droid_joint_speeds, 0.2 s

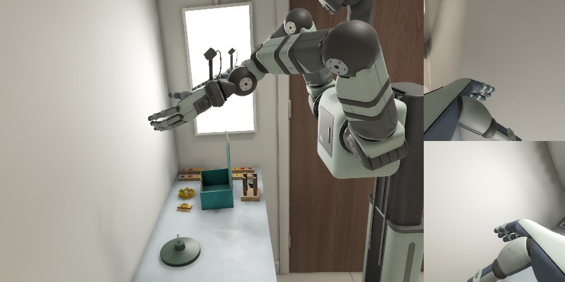R joints 164 -6 -48 124 -71 13 76, 517 -238 523, 57 82 -7, 74 -54 -40, 81, tips 13 -10 103, 18 89 104, 3 90 105, -11 90 102. L joints 156 31 54 116 67 21 102, 575 189 552, 90 -41 -11, -34 -85 39, 81, tips 13 10 103, 18 -89 104, 3 -89 105, -11 -90 102. Torso joints 744. Base. Camera 399 913 720, 8 -94 -34, -99 -6 -8

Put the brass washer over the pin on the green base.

[0.00, -0.01, 0.01, 0.00, 0.01, 0.01, 0.01, 0.00, 0.000, 0.000, 0.000, 0.000, 0.000, 0.000, 0.000, 0.000, 0.000, 0.000, 0.000, 0.000, 0.00, 0.01, 0.00, 0.00, -0.01, 0.00, -0.01, 0.00, 0.000, 0.000, 0.000, 0.000, 0.000, 0.000, 0.000, 0.000, 0.000, 0.000, 0.000, 0.000, 0.000, 0.061, 0.254, 0.55]
